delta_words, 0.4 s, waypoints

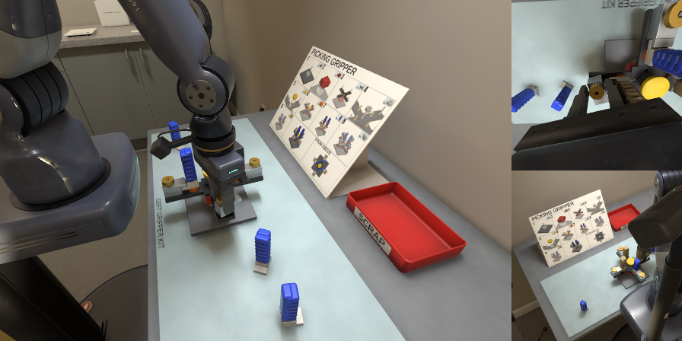R -71 351 368, 0 100 0, -55 0 84, 33. Base. Camera 466, -2 61 80, 100 3 0

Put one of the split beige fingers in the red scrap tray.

R left 1 up 19 ccw 9
